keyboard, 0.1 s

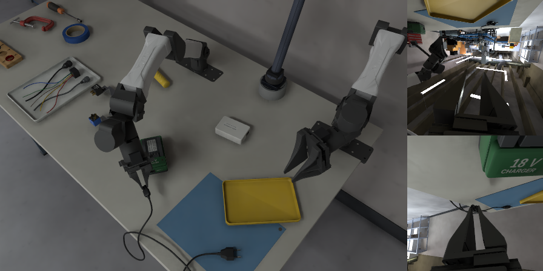R -197 850 480, 27 74 -62, 90 3 43, 12. L 204 769 457, -86 21 -46, 43 -18 -89, 31. Camera 1713, -2 79 61, 100 3 0

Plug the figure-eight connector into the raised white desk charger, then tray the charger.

R> d9 r13 w7 i1 e2 l4 x10 L> a9 r5 w4 k5 e4 l1
